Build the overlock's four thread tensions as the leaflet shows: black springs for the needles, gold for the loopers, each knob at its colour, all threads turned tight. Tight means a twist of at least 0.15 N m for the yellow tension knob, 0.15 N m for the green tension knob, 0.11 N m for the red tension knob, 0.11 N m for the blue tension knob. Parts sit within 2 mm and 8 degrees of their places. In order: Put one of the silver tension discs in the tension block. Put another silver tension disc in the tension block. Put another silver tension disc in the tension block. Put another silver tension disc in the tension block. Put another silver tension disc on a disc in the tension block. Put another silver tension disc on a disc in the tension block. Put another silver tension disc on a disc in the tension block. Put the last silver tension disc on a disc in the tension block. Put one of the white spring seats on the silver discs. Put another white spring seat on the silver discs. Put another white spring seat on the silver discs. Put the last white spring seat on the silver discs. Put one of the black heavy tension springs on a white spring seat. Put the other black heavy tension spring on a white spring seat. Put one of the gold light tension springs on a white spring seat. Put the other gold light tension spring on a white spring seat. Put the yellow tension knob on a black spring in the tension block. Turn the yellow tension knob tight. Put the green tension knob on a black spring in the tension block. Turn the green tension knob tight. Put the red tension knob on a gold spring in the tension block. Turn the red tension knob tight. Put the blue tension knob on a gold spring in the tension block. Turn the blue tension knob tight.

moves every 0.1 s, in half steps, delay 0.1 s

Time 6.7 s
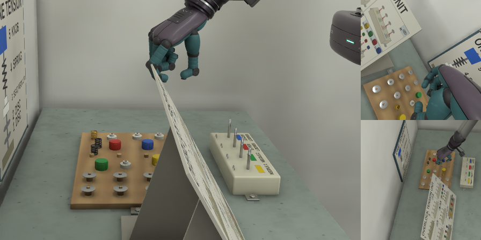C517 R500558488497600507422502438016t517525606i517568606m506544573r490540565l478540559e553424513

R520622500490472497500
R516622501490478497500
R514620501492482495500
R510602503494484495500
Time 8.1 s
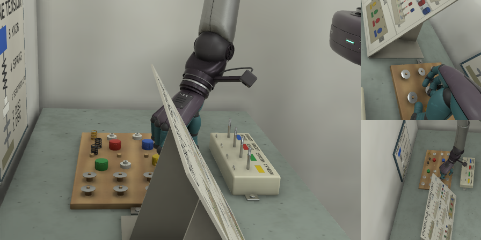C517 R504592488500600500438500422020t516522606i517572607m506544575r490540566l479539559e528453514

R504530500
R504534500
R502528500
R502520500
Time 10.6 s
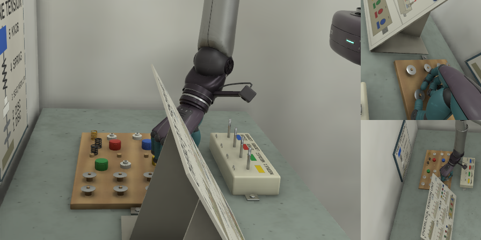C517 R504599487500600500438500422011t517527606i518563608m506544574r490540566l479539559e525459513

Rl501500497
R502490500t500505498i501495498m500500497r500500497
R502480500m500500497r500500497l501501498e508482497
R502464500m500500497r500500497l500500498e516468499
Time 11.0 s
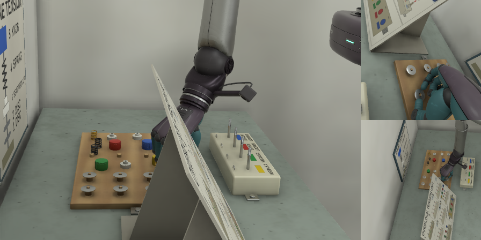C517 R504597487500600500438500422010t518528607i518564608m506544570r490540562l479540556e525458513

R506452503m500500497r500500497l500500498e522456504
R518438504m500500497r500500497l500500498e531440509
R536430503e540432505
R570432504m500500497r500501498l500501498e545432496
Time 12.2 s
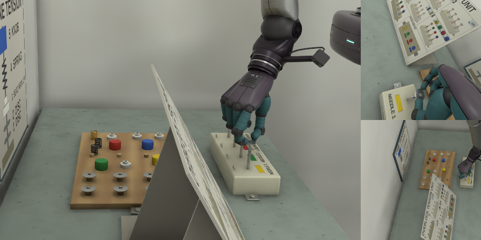C517 R537581489500600500438500422011t518528607i518564608m506545563r490543556l478542551e535443507

hold
R502500502
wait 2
R502500500
R502504502
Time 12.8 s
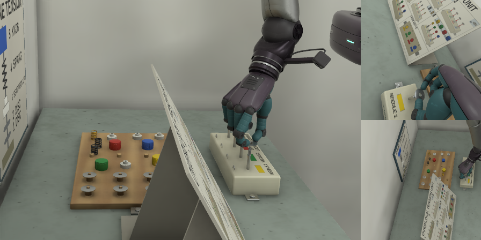C517 R537581489500600500438501422011t518528607i518564608m506545563r490543556l478542551e534444507

R502506502
R502506502
R502506502
R502506502
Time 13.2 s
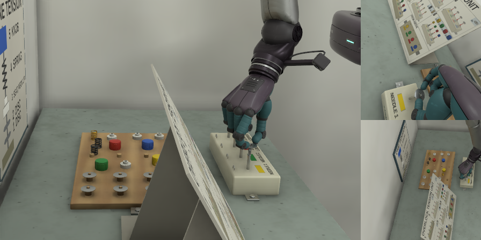C517 R537582489501600500438501422011t518528607i518564608m506545563r490543556l478542551e534445506

R502508502
R502510502
R502512502
R502512502
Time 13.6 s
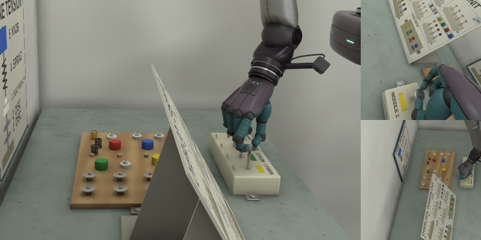C517 R537584489500600500438501422011t518528607i518564608m506545563r490543556l478542551e532447506

R500512502
R500512502
R500510500
R502506500
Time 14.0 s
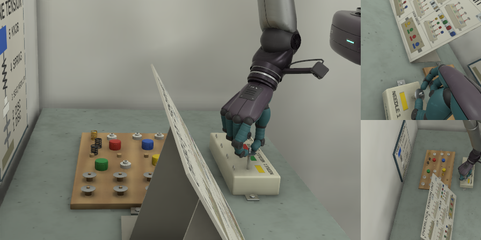C517 R537586489501600500438501422011t518528607i518564608m506545563r490543556l478542551e531450506

hold
R504502502
hold
hold
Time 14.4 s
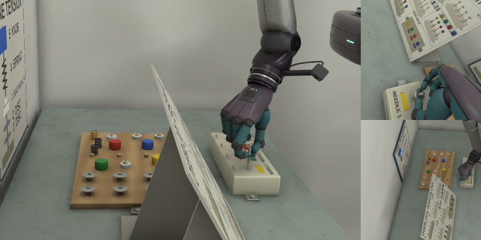C517 R537587489500600500438500422011t518528607i518564608m506545563r490543556l478542551e530451505

R502500504
R500500502
hold
R502504500
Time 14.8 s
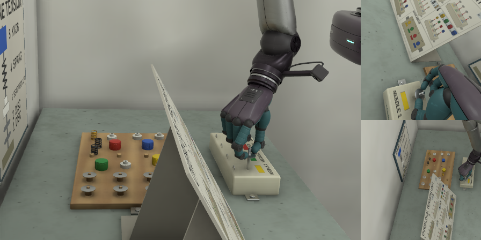C517 R537587489500600500438501422011t518528607i518564608m506545563r490543556l478542551e530451505

R502508502
R502512502
R502512502
R502512502
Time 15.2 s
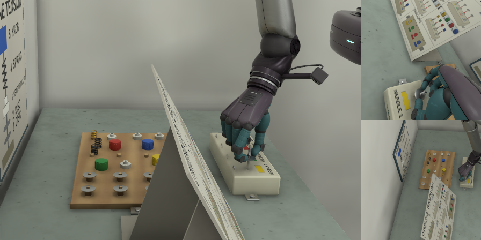C517 R537589489501600500438501422011t518528607i518564608m506545563r490543556l478542551e529453505

R502510500
R502510502
R502510502
R502512502
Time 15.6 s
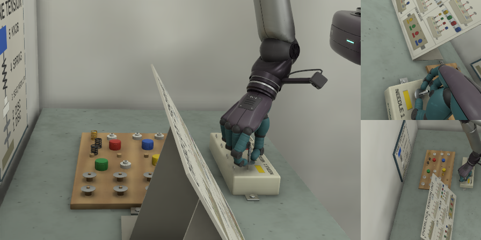C517 R537591489500600500438501422011t518528607i518564608m506545563r490543556l478542551e527456505

R502512502
R502512500
R502510500
hold
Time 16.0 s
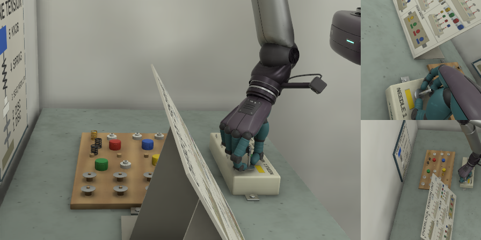C517 R537594489500600500438501422011t518528607i518564608m506545563r490543556l478542551e526459504

hold
hold
Rt500502499i501496499
Rt500501500i500499500
Rt500498500i500502500
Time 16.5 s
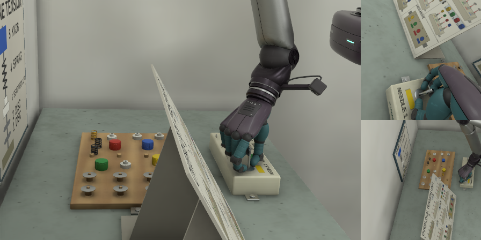C517 R537594489500600500438500422011t518528607i518564608m506545563r490543556l478542551e526459504

Rt499495501i499504500
Rt499493501i499508500m500500502r500499501l500499501
R502498502t499495500m500499506r500498504l500498504
Rl500499503
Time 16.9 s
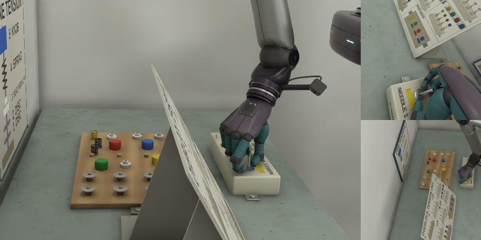C517 R537594489500600500438501422019t517523608i517570608m506545564r490542557l478541552e526459504

Rt500500499m500500506r500499507l501499505
R502494502m500500506
R502478502r500500504l501499504
R502458502r500500502l500500502
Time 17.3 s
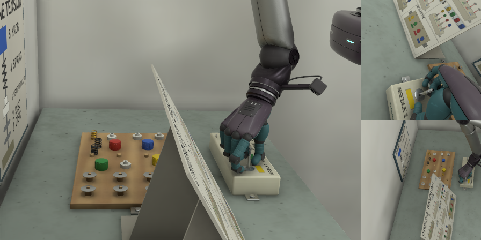C517 R537593489500600500438501422021t517522607i517572608m506544573r490540564l479539557e527458505

R502438502m500500501
R492432497500502500500l500500501
R467442485500506500500r500500501
R436464468498514500500
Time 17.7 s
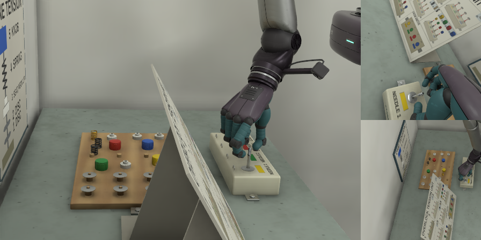C517 R536585489500600500438501422021t517522607i517572608m506544574r490540565l479539559e532448506

R408488454498520500500
R392508445500524500500
R389526442500526500500
R398538447500524502500
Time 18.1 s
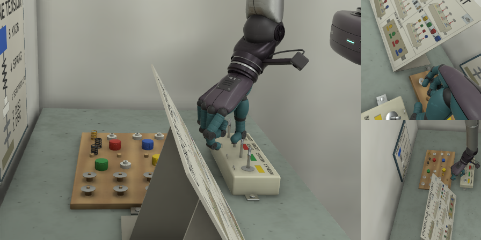C517 R519582480501600500428501430021t517522607i517572608m506544574r490540566l479539560e536443503

R425548461500522502500
R454546476500516502500
R479532490
R494516497
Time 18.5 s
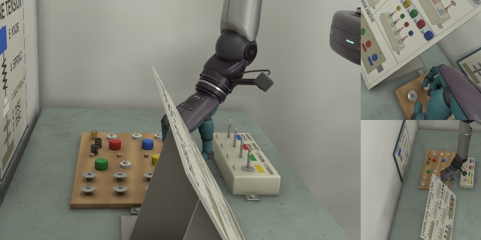C517 R507590473501600500420501440021t517522607i517572608m506544574r490540566l479539560e532451496

hold
hold
hold
R502512502
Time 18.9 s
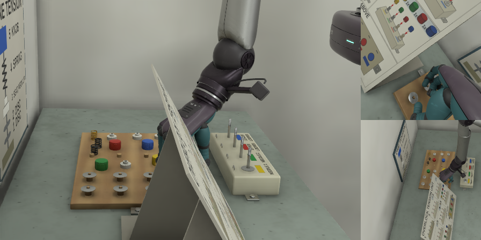C517 R506591473500600500420500440021t517522607i517572608m506544574r490540566l479539560e532452496

R502526502
R500534502e487536483
R500534502e487534483
R502524502e491526487
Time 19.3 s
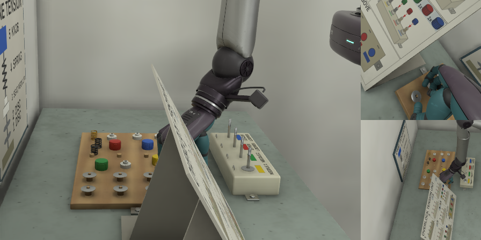C517 R506597473500600500420500440021t517522607i517572608m506544574r490540566l479539560e530457494

R502516502e492518495
Re496510498
R502502502
hold
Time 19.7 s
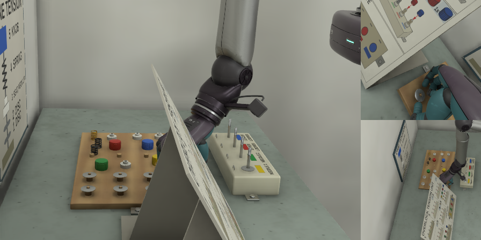C517 R506599473500600500420500440021t517522607i517572608m506544574r490540566l479539560e529459493

hold
Rt500505500i500495500
hold
Ri501495500
Ri501495500
Ri501495500
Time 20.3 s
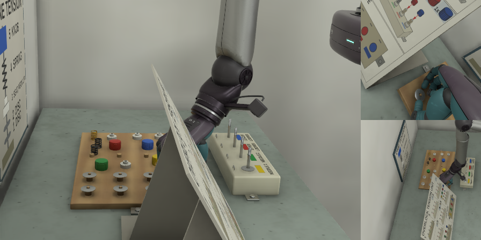C517 R506599473500600500420500440014t517526607i517567608m506544574r490540566l479539560e529459493

Rt500502500i500495500
Rt500503500i500495500
Rt500500499i500499499
Rt501502498i501497498m500500499r500500499l500500499
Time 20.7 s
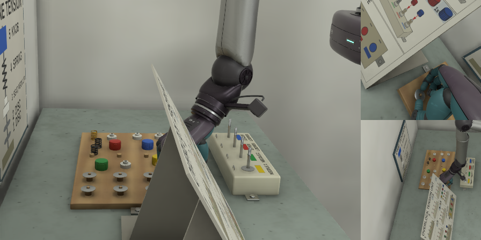C517 R506599473500600500420500440010t517527607i518562609m506544574r490540566l479539560e529459493

Rt501504498i501496497m500500497r500500497l501500497
R502494502
R502486502t500505498i500495498m500500497r500500497l501501497
R502474502t500504498i501494498m500500497r500500497l501500497
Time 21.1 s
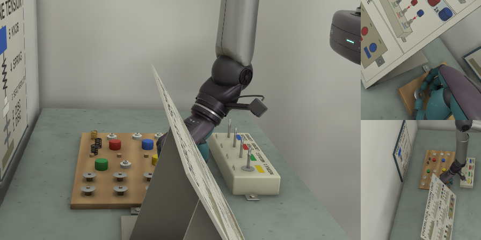C517 R506599473500600500420500440010t518528607i518563608m506544572r490540564l479539557e529459493

R502458502m500500497r500500497l500500498
R507446507m500500497r500500497l500500498
R519434518
R537434537m500500497r500501497l500501498
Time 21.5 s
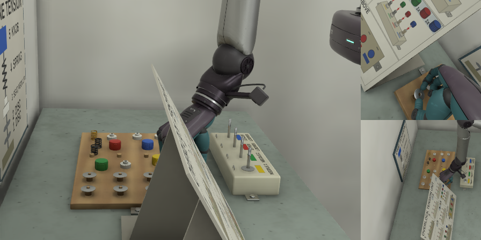C517 R506591473500600500420500440010t517529607i518563608m506544567r490540560l479540554e533450496

R559440561
R575454579m500500497l500501498
R585468588m500501498r499501498
R587480590
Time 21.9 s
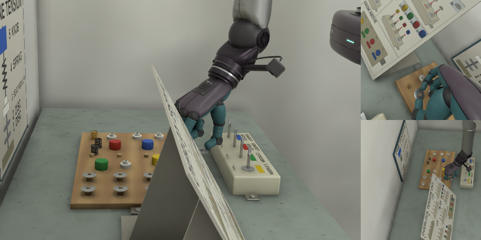C517 R517581484500600500420500440010t517529607i518563608m506544564r490541557l479541552e537441504

R589490590
R581498583
R566508568
R544512544
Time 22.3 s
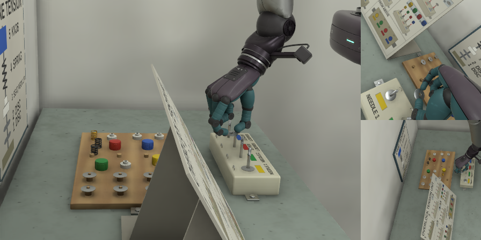C517 R531579500500600500420500440010t517529607i518563608m506545563r490542556l478541551e534443513

R524512522
R509508509
hold
hold
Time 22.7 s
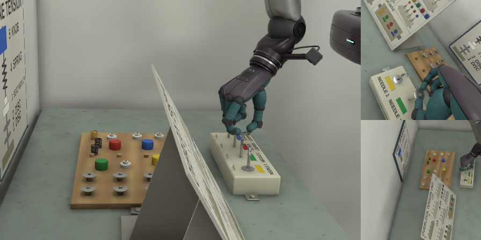C517 R535581504500600500420500440010t517529607i518563608m506545563r490542556l478541551e532446515

hold
R502500502
R502502502
R500504504
R500506504
R500506504
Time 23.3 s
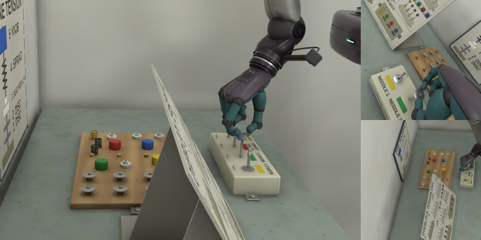C517 R535582504500600500420500440010t517529607i518563608m506545563r490542556l478541551e531447515

R502506502
R502506502
R504508500
R502512502
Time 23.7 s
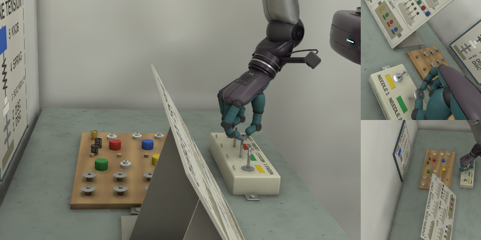C517 R535583504500600500420500440010t518529607i518563608m506545563r490542556l478541551e530449515

R502512502
R502512502
R502512502
R500514500
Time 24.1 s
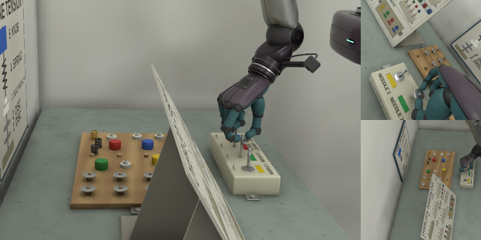C517 R535585504500600500420500440010t518529607i518563608m506545563r490542556l478541551e528452515

R500510500
R502504500
R504500500
R506502503
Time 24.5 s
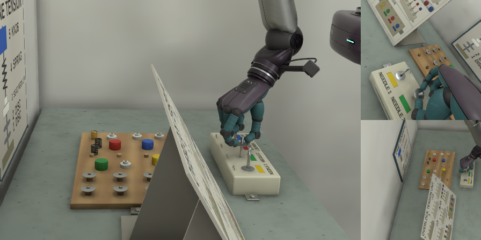C517 R535587504500600500420500440010t518529607i518563608m506545563r490542556l478541551e527453515

hold
R502500504
hold
R500500502
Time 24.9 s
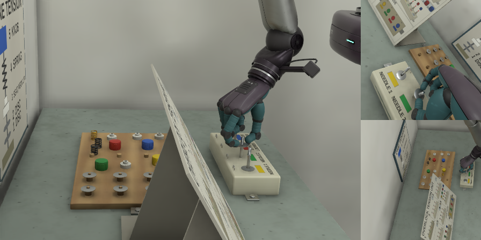C517 R535587504500600500420500440010t518529607i518563609m506545563r490542556l478541551e527454515

R500504502t499503497m500500499r500501499l500501500
R502508502
R502510500
R502510500
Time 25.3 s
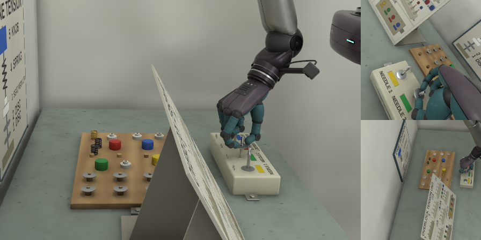C517 R535589504500600500420500440010t518529607i518563609m506545562r490543556l478542551e526455515

R502510500
R502512502
R502512502
R502512502
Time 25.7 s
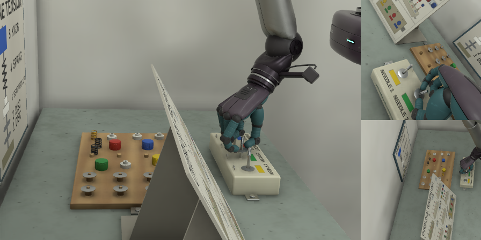C517 R535591504500600500420500440010t518529607i518563609m506545562r490543556l478542551e525458515

R502510500
R502510500
R502510502
R502512502
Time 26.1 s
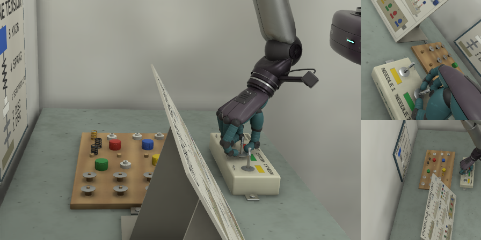C517 R535593504500600500420500440010t517529607i518563609m506545562r490543556l478542551e524460515

hold
hold
hold
Rt499502499i500496498
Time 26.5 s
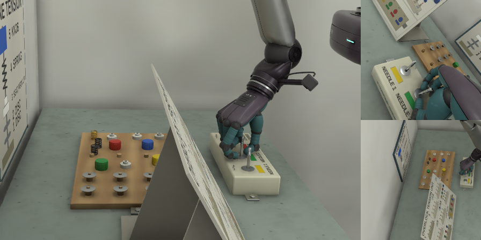C517 R535594504500600500420500440010t517529607i518564608m506545562r490543556l478542551e523461515

Rt500501500i500499500
Rt500498500i500502500
Rt500496500i500504500
Rt499492500i499509500m500500502r500499501l500499501
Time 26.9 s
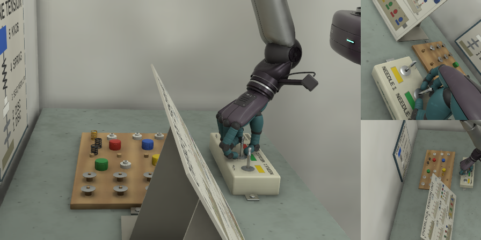C517 R535594504500600500420500440013t517527607i518565608m506545562r490543556l478542551e523462515

Rt499494500m500499506r500497503l500500503
Rm500498507r500498506l500499504
Ri499502500m500499507r500499504l501497504
R502494500i499501499m500500506r500500503l501498504
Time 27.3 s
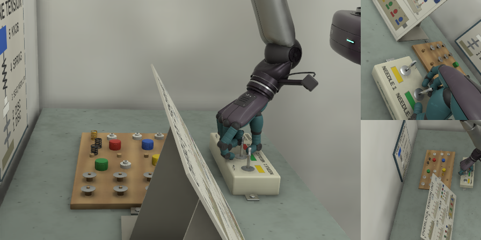C517 R535594504500600500420500440021t516521607i517573608m506543570r490540561l478540555e523462515

R502480500r500501504l501499504
R502460500i500499500
R502438502i500499500r500500502
R494432495t500501500r500500502
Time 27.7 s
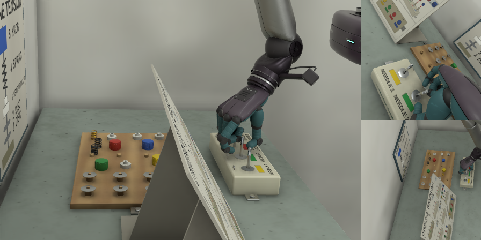C517 R535588504500600500420500440021t516521607i517572608m506543574r490541565l479539559e527454515

R474444480500502500500
R447464461500504500500r500500501
R425482443500504500500e534460457
R409494434500504500500
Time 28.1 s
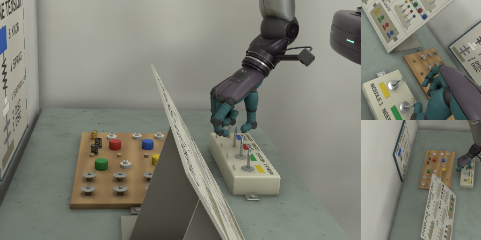C517 R527581498500600500419500442020t516522607i517572608m506543574r490540566l479539559e534443511

R406502428500506500500
R404508427
R404514427500506502500
R406520428500506502500
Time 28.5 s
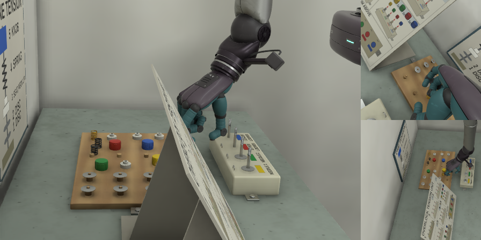C517 R510582485500600500417500444020t516522607i517572608m506543574r490540566l479539559e536443504

R408526428500506502500
R417532437500504500500
R436538452500504500500
R458536470
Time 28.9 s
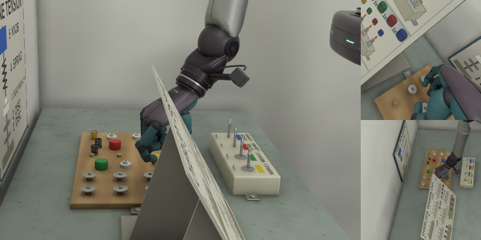C517 R494588473501600500415501447020t516522607i517572608m506543574r490540566l479539559e533450498

R481526486500502502500
R494514497
R500504502
hold
